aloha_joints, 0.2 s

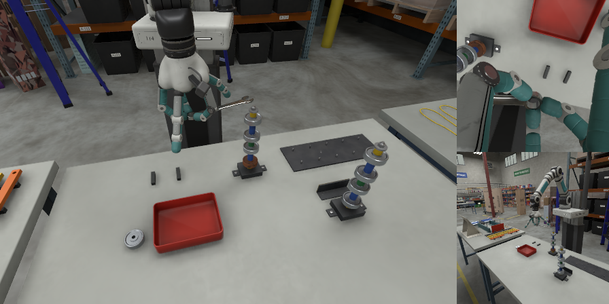R joints -17 27 107 2 47 128, 549 156 269, -2 2 -100, -39 -92 -1, 15, tips 0 -15 131, 108 -35 134, 10 13 132, -9 13 131, -110 -35 131. Torso joints 767. Base. Camera 999 274 575, -74 -6 -67, -7 100 -1
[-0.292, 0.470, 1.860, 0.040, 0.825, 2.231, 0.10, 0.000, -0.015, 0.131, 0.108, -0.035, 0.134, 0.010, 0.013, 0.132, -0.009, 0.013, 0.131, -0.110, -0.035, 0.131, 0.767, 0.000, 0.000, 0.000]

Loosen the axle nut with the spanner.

[-0.296, 0.513, 1.869, 0.040, 0.766, 2.216, 0.00, 0.000, 0.001, 0.117, 0.110, -0.036, 0.132, 0.000, -0.001, 0.119, 0.000, -0.001, 0.119, -0.110, -0.036, 0.130, 0.767, 0.000, 0.000, 0.000]
